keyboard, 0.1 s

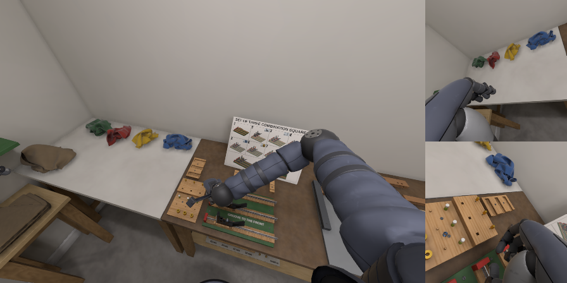R -14 652 342, 0 100 0, -30 0 95, 8, tips 18 30 106, 18 64 108, 6 43 74, -10 40 66, -21 39 60. L -436 267 141, 0 100 0, 24 0 -97, 96, tips 15 12 123, 21 -106 124, 4 -106 125, -13 -107 122, -28 -104 102. Base. Camera 746, 0 68 74, 100 0 0

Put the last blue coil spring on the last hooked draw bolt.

R> a15 f8 w1 q7
